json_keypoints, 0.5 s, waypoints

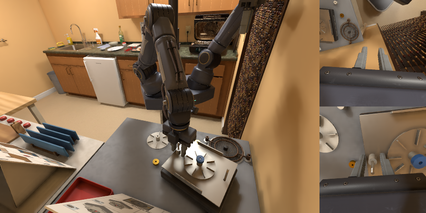R 535 -160 86, 0 0 -100, 80 60 0, 32. L 354 159 453, 0 0 -100, -61 79 0, 24. Base. Camera 884 -286 539, -82 15 -56, 22 97 -6
{"right": {"points": [535.3, -159.7, 206.0, 514.5, -175.3, 86.0, 556.1, -143.8, 86.0]}, "left": {"points": [354.0, 158.2, 572.8, 340.3, 176.1, 452.9, 367.1, 141.1, 452.7]}, "base": [0.0, 0.0, 0.000]}

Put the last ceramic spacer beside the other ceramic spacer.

{"right": {"points": [535.8, -160.2, 216.3, 528.1, -166.1, 96.3, 544.0, -154.0, 96.3]}, "left": {"points": [354.1, 158.2, 572.7, 340.3, 176.2, 452.8, 367.2, 141.1, 452.6]}}
